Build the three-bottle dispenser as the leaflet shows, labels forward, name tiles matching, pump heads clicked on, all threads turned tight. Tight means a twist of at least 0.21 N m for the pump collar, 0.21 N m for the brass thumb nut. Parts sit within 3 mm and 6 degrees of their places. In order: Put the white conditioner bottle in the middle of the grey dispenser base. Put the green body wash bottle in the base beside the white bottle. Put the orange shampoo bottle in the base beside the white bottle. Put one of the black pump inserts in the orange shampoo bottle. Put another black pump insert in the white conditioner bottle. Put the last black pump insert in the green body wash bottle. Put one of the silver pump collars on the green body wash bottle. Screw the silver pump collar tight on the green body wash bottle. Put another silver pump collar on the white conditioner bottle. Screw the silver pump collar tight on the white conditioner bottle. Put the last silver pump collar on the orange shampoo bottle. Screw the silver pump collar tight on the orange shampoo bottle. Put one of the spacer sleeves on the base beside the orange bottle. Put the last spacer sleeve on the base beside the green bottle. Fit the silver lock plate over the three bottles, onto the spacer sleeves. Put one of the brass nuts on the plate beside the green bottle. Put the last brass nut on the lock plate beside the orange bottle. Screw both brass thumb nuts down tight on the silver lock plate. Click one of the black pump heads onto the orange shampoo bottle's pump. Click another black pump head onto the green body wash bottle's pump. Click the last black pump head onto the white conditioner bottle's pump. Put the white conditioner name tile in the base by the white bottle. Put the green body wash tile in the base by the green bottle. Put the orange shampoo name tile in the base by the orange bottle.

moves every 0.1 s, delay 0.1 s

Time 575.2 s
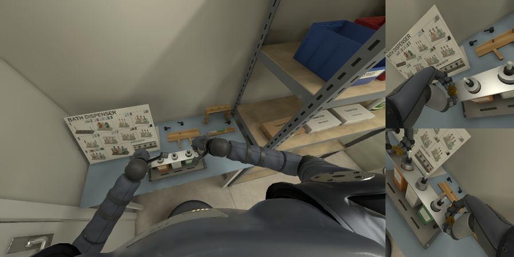C554 R509656323500600499448501586016t517532623i523561624m507567625r490540563l479539557e602608285 L445656309499600500538500407021t516471624i524434625m506436625r491460562l479460556e417627219

R500499502501546499500t500509498m499491497r500500497l500500498 L500500501500555499500t499491498i499507498r500500497l500500498
R500500502500546500500i500498500r500500497l500500498 L501500500500554499500t499490497i499508497l500500498
R501500500500543500500m500489496l500500498e452523487 L501500499500550499500t499489497i499509498r499500497l500499498
R501499499500527499500r500501497l500501498 L500499499500531498500r499499498l500499498
R501499499500510499500t500508498i500498500l500501498 L501499499500511498500t500489497i499511497m501502499
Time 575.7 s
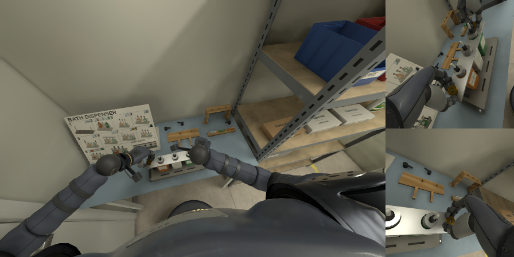C554 R509656323499600500525500597014t517534623i523559624m506568625r491540559l479540553e580625274 L445656308499600500446500416018t514468623i524433626m506439624r490460558l479460553e386606224

Rt500507498i500499500m500490497 Li499512497r500499499l500499498
Rt500502500i500502501m500494499r499501499l500501499 Lm500502500r500499499
hold
Rt499500500i500504501m500495499r499501500l500501500 Lr500499499e507508495
Rt499500500r500501502l500500502 Lt501492498i499509498m500501500r500499499e516517490
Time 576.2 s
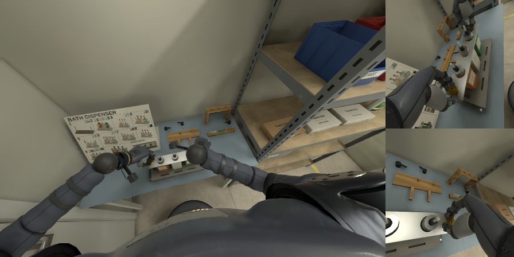C554 R509656323500600500529500596015t517533624i523560625m506567626r490542557l478541551e576626274 L445656309500600500443500418017t514468623i524433626m506440624r490459557l478459551e383603225

Rt499500500m500496498r500500503 Lt500493499i499508498m501499500e521521488
Rt499500500l501499503 Lt500495499i499507498r500499499e524522488
Rt498499500i501501500r500499503l501499503 Lt500496499i499506498m501498500r500499500e526522489
Rm500497499r500499503 Lt500498500i499505499m500498501r500500501l500500501e523518491
Rt499500500m499496499l500499502 Lt500499500m500498501r500500502l500501502
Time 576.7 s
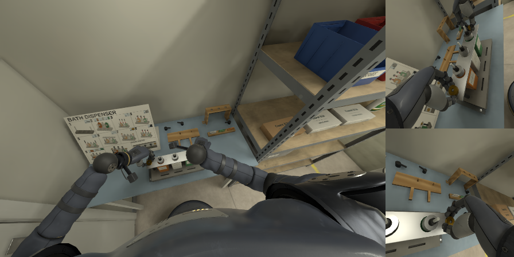C554 R509656323500600500529500596018t517531624i523562625m507567625r490541560l479540555e576626274 L445656309501600500443500418018t514469624i525434625m506438624r490457556l478458551e394614219

Rt500503499i500499500m499494498 Lt501496499i498507498m500501500r500501502
Rt501505499i499497500m499493498r500501498l500500499 Lt502497499i499505499
Rl501501498 Lt502498500m500501500r500500501l501500501
Rt501505499m500492497r500500497 Lr500500501l501500501
Rt500502500i500500499m500496499r500500499 Lt501498500i499503500
Rt499500500i501501500m500499500r500500501l500499501 Lt500499500i500501500r500500499l499500500
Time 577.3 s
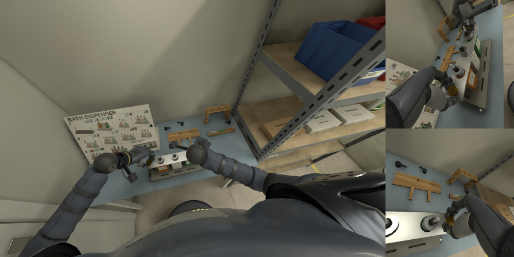C554 R509656323500600500529500596016t517532624i523560625m506567626r490542560l479540554e576626274 L445656308501600500443500418020t514470624i524434626m506437625r490458559l479459553e397616218

Rt499498500i501503500m500502500r500500502 Lt500501500i500499500m500499500r500500499l499500499
R500500499500499500500t499497500i500504501m500503500 L500500499500499500500t500503500i500497500m500497500
R500500499500491500500t500495500i500505501m500504500l500500501 L501500499500489500500t500504500i500496500m500496500
R500500500500474500500t500494500i500507500m500504499r500500501l500500501 L501500499500470500500t500505500i500496500m500496500e534520483
R501500500500461500500t499495500i500506500m500501499r500500502l500500502 L501500500500456501500i500498500m500496500r500501502l501500501
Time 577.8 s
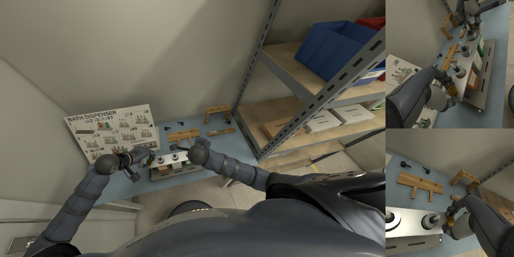C554 R508656323500600499518500598024t517528624i524565625m506571626r490541561l478540556e578625274 L446656308501600500454500411026t513473624i524430626m506433625r490458558l478459552e399617217

R503499500500456501500t499496500m500499500r500499503e548470517 L501500500500451501500i500499500
R502499500500455501500t499498500m500498500r500499503l500500502 L501500500500449501500t502497500i499503499m500501500r500501508l501501507
R501500501500456501500r500500502 L500500500499449501500t502492499i499506499m500504499r500501506l501501506e557516504
R500500500500456501500t499505500i500495500m500495500r500500502l501500502 L499499500499459501500t502487497i499508498m500507498r500500502l501500502e527508514
R499499500499456501500t499505500m500495500 L498499501500479501500t501500500i500505500m500504500r500500502l500500502
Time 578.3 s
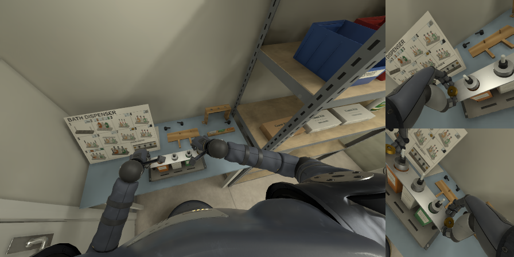C554 R508656323501600500440500580031t516524624i523570625m506571625r490540565l478539558e599610284 L445656308501600500542499409024t515472624i523433625m506433625r490460565l479461558e430630211

R499499501499464501500t499500500m500495500 L498500502501503501500t501496499i500501500m500501500r500500501l500500501
R500499502500481501500t500502500i500500499m500500499 L498500502500529500500t502490497i500502499m500501499r500500499l500500499e457490497
R499499502500503500500t500508498i500499499m500499499r500500498l500500499 L499500501500545500500t502484495i499504498m500503498r500500497
R498500501500525500500t500513497i499497499m500497498r500500497l500500497 L498500501501550500500t501485497
R497500501500540501500t500515496i499495499m500495498 L498499501500552500500t499487497m500504499r500500497l501500498
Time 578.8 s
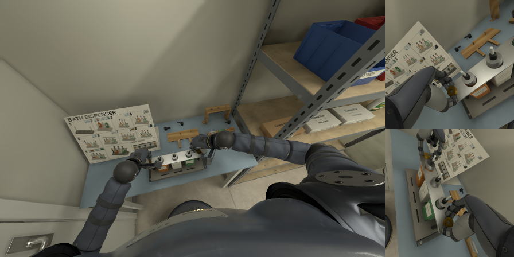C554 R509656323501600500418501557025t515525625i523565624m506566624r490540565l479539559e606599291 L445656308500600500506500400020t516470623i523434625m506436624r491460563l479460557e417627212

R498499502501545501500t501515496m500495499r500500497l501500497e474536478 L499499501500552499500i500506499r500500497l501499498
R498499503501546500500i500497499r500500497l501501498 L499499502500541498500l501499498
R498499502501546500500i500498500m500495499l501501498 L500499501500521498500t497490497i500508498r499500497l500500498
R499499501501546500500t502513497r500500497l500500498 Li499509498m500502500l500500498
R499499501500545499500i500499500l500500498e449527486
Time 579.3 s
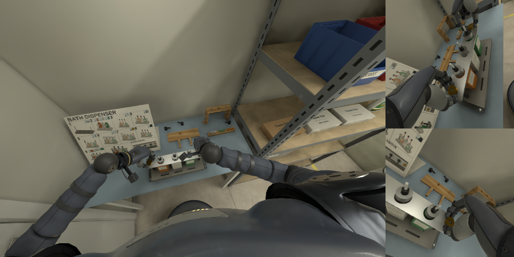C554 R509656323500600500488500599018t514529624i523560624m506565625r490540561l479540555e592617279 L445656308500600500443500418019t518469624i524432625m506438624r490460560l479460554e391611220

R499499500500537499500i500498499m499492497r500500497l500500498 Lt495490497m500501500r500499498l500500498
R498500500500519499500i500497499r500501497l500501498
R499500499500506500500m499489496
Lt495490497r500499499l500499499
Rr499501499l500501499
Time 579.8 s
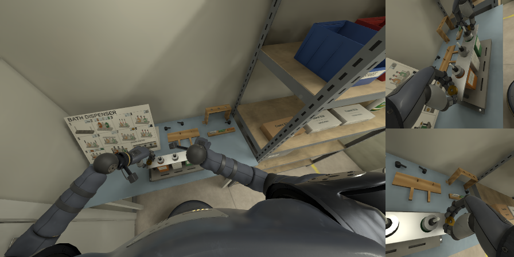C554 R509656323500600500530500595016t515531624i523559624m506566625r491541557l479541552e576626274 L445656308501600500443500418019t517469624i524432625m506438624r490459557l479460552e391611220

Rt501505499i500499500m500494498r500501500
R500500498500499500500t500501500i500499500m500499500r500500501l500500501 Lt494489496i499508498r500499499
Rt500499500i500501500m500501500r500499501l500499501
Rt500497500i500503500m500503500r500499500
R500500498500491500500t500496500i500504500m500503500
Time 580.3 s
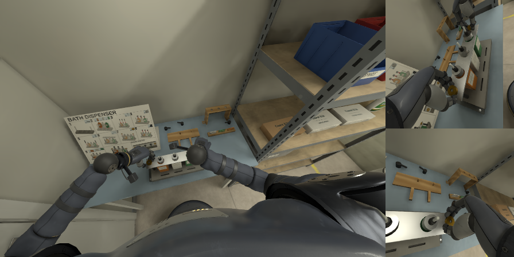C554 R509656323500600500529500596019t515530624i524561624m506568626r490541558l478541552e576626274 L445656308501600500443500418019t516469624i524432625m506438624r490458556l478459551e391611220

R500500499500473500500m500503500e531486510
R501500500500461500500i500502500 Lt502492498i499509498r499499500
R502499500500457500500t500498500i500502500r500500501l501500501 Lt503498500i499507498m501499500
R502499499500456500500t500497501i500504501m500499500r500500502l500500503 Lt504496500i499508498m501500500
R501499499500455501500t500497500i500504501r500501505e539462522 Lt505494499
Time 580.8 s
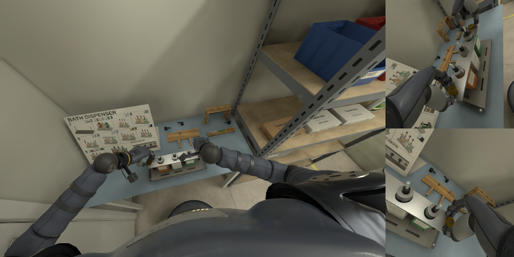C554 R509656323501600500470500595027t515526624i524565624m506572626r490541558l478541553e592618279 L445656309501600500443500418018t510468623i524433625m506438624r490457556l478459551e391611220

R500499500499455501500t500504500i500499501m501495499r500500508l500498506 Lt505491498i499508498m500502499
R501499501499456501500t500505500m501495500
R501499501500464501500i500496500m500495500l501499504 Lt505490498i498510498m500504499
R501498502501482501500t500501500i500501500m499500500
R500499502500503501500t499505498i500499499m500499499r500500499l501500500 Lt506490497i498511497
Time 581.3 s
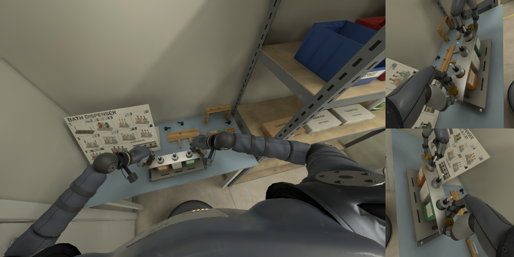C554 R509656322501600500413501550024t517526625i524564625m506566625r490540566l479539559e607599291 L445656309501600500443500418017t511467623i524433625m507438624r489457556l478459551e391611221

R500500501500525501500t499511497i500497499m500497498r500500497l500500497 Lt506492498i499508498m500502499
R500500501500540500500t499514496i499494499m500495498l501500497 Lt506495499i499507498m499500500
R499499501500545500500r500500497e474536478 Lt506496499i500506498m500499500
R499499501501546500500t500511497i499497499m500494498r499500497l501501497 L500500499
R499499501501546500500i500498500m500493498 Li499507498
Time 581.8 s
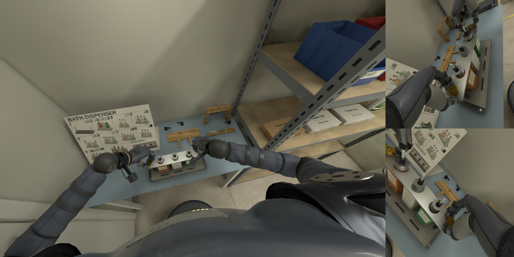C554 R509656322500600499455501589017t516531623i523560624m506567625r491540563l479539557e601610283 L445656309500600500443500418018t512468624i524433625m506438624r489457556l478459551e391611221

R499499501501546499500m500492498r500500497e454532484 Lt505493499i498508498m500502499
R500499500500545499500i500498500m499491497r500501497l500500498 Lt505489498i498510498m499503499
R500499499500537499500t500509498m499489497l500500498 Lm499503499
R500500498500519499500i500497499m499488496r500501497l500500498 Lt506489497i499510497m500503499
Rt501509498i500498499l500501498 Lt505493498i499508498m500501500
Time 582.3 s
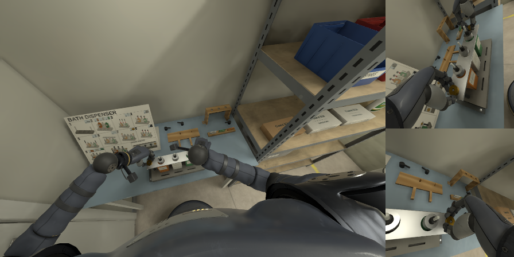C554 R509656323500600500528500596015t516533623i523558624m506568626r490541559l479540553e578625274 L445656308501600500443500418016t513467624i523433626m506440623r489457556l478459551e391611220

Rt501506499m500491497 Lt505496499i499507498m500499501
Rt501505499i500501500r499501499 Lt504497500i499506499m500497501
Rt500503499m500495498r500501500 Lt504498500i500504499m500497501r500501502l501500501
Rt500501500i500499500m500499500r500500501l500499501 Lt503499500m500497501r500501503l501501503
Rt499499500i500501500m500501500 Lt503499500r500501504
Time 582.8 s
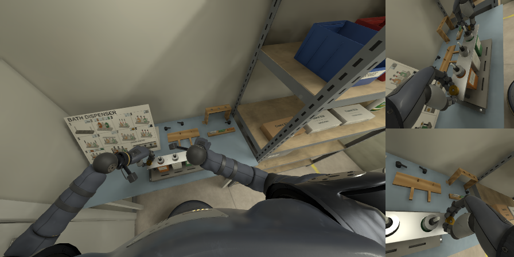C554 R509656323500600500529500596015t516533624i523558624m506569626r490542557l478541551e577626274 L445656309501600500443500418018t513469624i524433626m506438624r490458557l478459552e391611220

Rt500497500i500502500m500502500r500499500 Lt503499500i500503500r500501504l500501503
R501500499500491500500t500496500i500504500m499503500 Ll500501503
R501500499500473500500t500495500i500504500m499503500 Lr500501502
R501499500500460500500t500497500m500503500e545477515 Lt502499500r500500502
R501499500500456501500t499496500i500506501m500499499r500500503l501500502 Lm500499500l501500501
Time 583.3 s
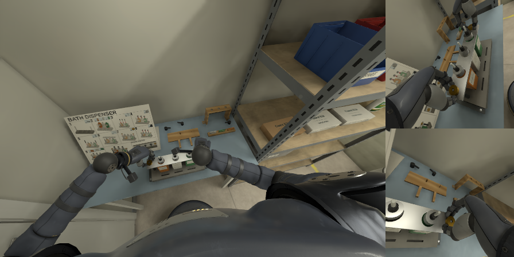C554 R509656323501600500503500600024t516528624i523562624m506573626r490541557l478540552e583623275 L445656309501600500443501418020t514470624i524432626m506437625r490459562l478460556e391611221

R501499500500456501500t499497500i500506501m501497499r500499504l501498503 Lr500500501
R500499500500456501500t499497500l501499505
R500499500500456501500t499503501i500498501m500495500r500499506l500500506e532461525 Lr500501501l500500501
R501499500500456500500t500503501i500497501m500495500
R501499501500464501500t500499500m500495500
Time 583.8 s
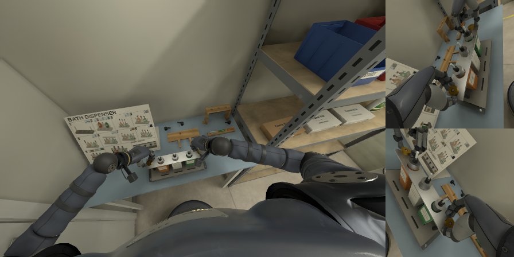C554 R509656322501600500427501569027t516525624i523567625m506569625r490540563l479539558e604606286 L445656309501600500443500418021t514470625i524432626m506436625r490460564l479461557e391611221

R501499502500481501500t499502500i500500499m500499500
R501499502500503501500t498507498i500498499m500499499r500501499l500500499 Lr500500501
R500500501500525500500t498513497i500496499m500497498r500500497l500500497
R499500501500539500500t498516496i500495499m500495498l501500497
R498499502500545501500r500500497
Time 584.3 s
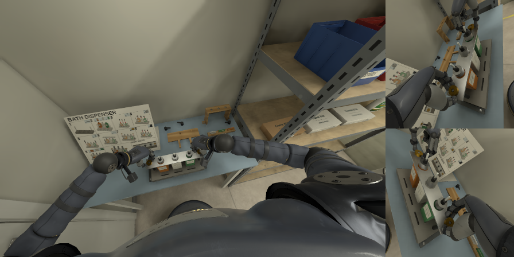C554 R509656322501600500428501569020t517528624i523563625m506565624r490540564l478539558e606602289 L445656309501600500443500418021t514470625i524432626m506436625r490460565l478460558e390611221

R499499502501546500500t500513497i499497499m500495499r500500497l501501498
R499499502501546499500m499494498l500500498e459534482
R499499502501546499500t501511497i500498499m499492497r500500497l500500498
R500499501501546500500i500498500m499491497r500500497l500500498
R501499500500537500500l500501498
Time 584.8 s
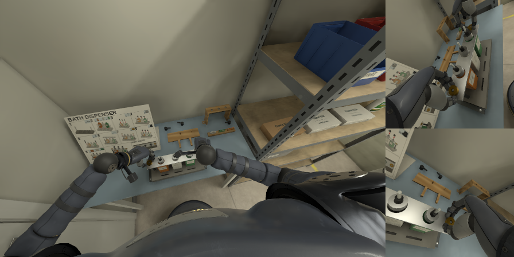C554 R508656323500600500505500600015t516532624i523559623m506567625r491540560l479540555e588621277 L445656308501600500443500418022t515470625i524432626m506436625r490460565l479460558e391611221

R500500499500519499500m500489496r499501498l500501498
hold
Rt498503499m500492497l500501498
Rt498501500i500501501m499493498r500501499
R501498498t498500500i501502501
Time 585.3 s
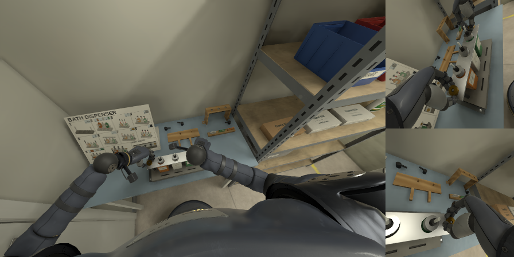C554 R508656323500600501529500596011t518536623i523557624m507567625r490541557l478541552e576626273 L445656308501600500443500418022t515470625i524432626m506436625r490460565l478460558e391611220

R501493498t498499500m499494498r500502499
R501489499t497498500i501502500m500495498r500501500l500500501
R500487499i500502500r500501502e498499507
R500490499t499496501i500504501m500500501r500497507l501497506
Rr500498509l501498507
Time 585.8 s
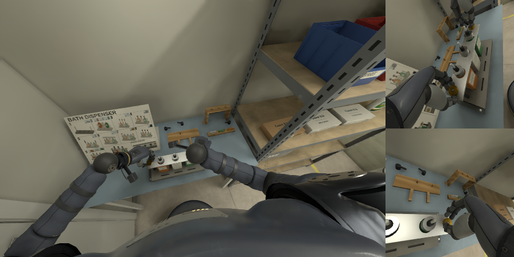C554 R508651323500600500529500596013t515533623i524561624m506562624r490542558l478541552e576626275 L445656309501600500443500418022t515470625i524432626m506436625r490460565l479460558e391611221

Rt500497501
hold
Rl500500501
R500499500
R500494500
R500490499
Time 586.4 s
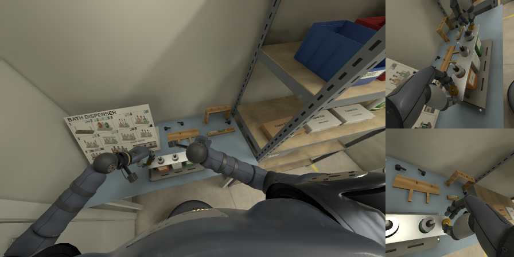C554 R509651323500600500529500596018t515530624i524563625m506564625r490540566l479539559e575625276 L445656309501600500443500418022t515470625i524432626m506436625r490460565l478460558e391611221

R500489499
R500490500
R500494500
hold
hold
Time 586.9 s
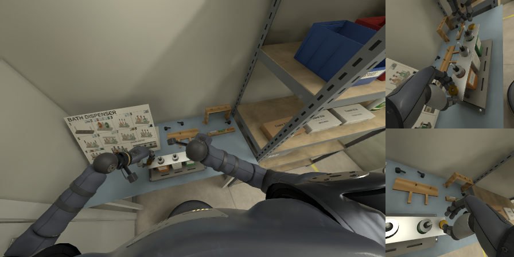C554 R509646323500600500529500596018t515530624i524563625m506564625r490540566l479539559e574625277 L445656309501600500443500418022t515470625i524432626m506436625r490460565l478460558e391611221

Rt500495500i500506500m500505500 Lt500499499i499502499
Rt500491500i500510500m500510500 Lt500499500i500501500
Lt500501500i500499500m500499500
Lt500503500i500498500m500497500
Lt500504500i500497500m500496500
Rt500499500 Lt500506500i500496500m500495500
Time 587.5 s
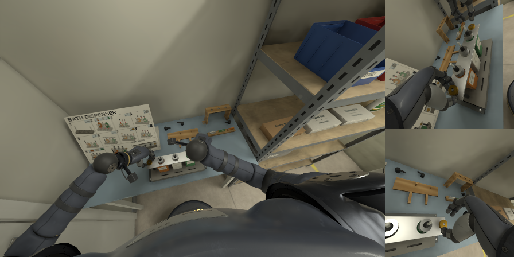C554 R509646323500600500529500596036t515521624i524573625m506573625r490540566l479539559e574625277 L445656308501600500443500418024t514471625i524430626m506435625r490460565l479460558e391611221

Lt501508500i500495499m500494500l500500501
Lt501506500i500498499m500495500r500500501
hold
Lt500501500
hold
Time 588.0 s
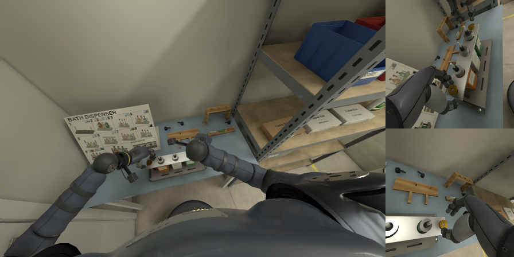C554 R509646323500600500529500596037t515521624i524573625m506573625r490540566l479539559e574625277 L445656308501600500443500418039t515480625i524426625m506427625r490460566l479461560e391611221

Ll501500501
Li499501500
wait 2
R502500499 L501499499
R504501499 L502499497
R505502499500501500500
R505502498
R503504499
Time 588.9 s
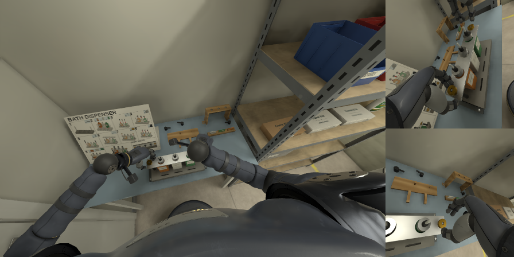C554 R510646322500600500530500595037t515521624i524573625m506573625r490540566l479539559e576625277 L446656308501600500443500418038t515480625i523427625m506427625r490460566l479461560e391611220

R501507500
R500509500
R500509500
R501508500
R500508500
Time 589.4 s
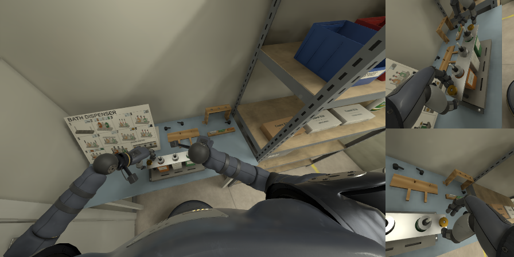C554 R511650322500600500530500595037t515521624i524573625m506573625r490540566l479539559e577625275 L446656308501600500443500418038t515480625i523427625m506427625r490460566l479461560e391611220

R500508500
R500508500
R500509500
R500508499
R500504499
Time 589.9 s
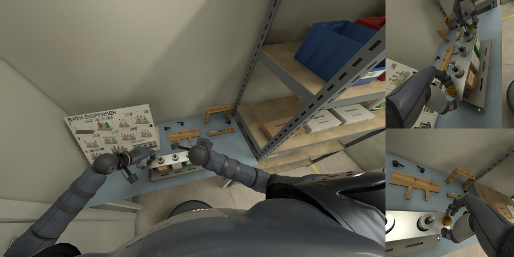C554 R511655322500600500530500595037t515521624i524573625m506573625r490540566l479539559e578626273 L446656308501600500443500418038t515480625i523427625m506427625r490460566l479461560e391611220

R500501500
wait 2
Rt500503500i500498500m500498500 Lt500496499i500501500m500501500
Rt501512498i500494499m500494498r500500498l500500499 Lt501487497i500506499m500505499r500500498l500500498
Rt500505499i500497499m500497499r500500499l501500500 Lt500495499i500502500m500501500r500499500l500501500
Rt501513497i499493498m500493498r500500498l500500498 Lt501487498i500507499m500506499r500500498l500500498
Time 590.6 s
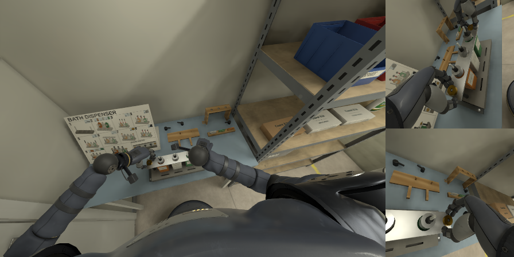C554 R511656322500600500530500595028t515527623i524570625m506570624r490540565l478539559e578626273 L446656308501600500443500418029t516473623i523430625m506430625r490460565l479461559e391611220

R500500500500495500500t499495501i500502500m500502501r500500501l500500501e508496505 L500500500500490500500t499505502i500499501m500499501r500500501l500500501
R500500500500485500500t499494501i500502501 L501501500500472500500
R500500500500478500500t499491502 L501500499500460500500t499509501
R501500499500476500500t500496501r500500501 L502499499500457500500t500504500
R501499499500482501500t500508500i500493500m500492500 L501499500500466501500t500494500i500510500m500509500
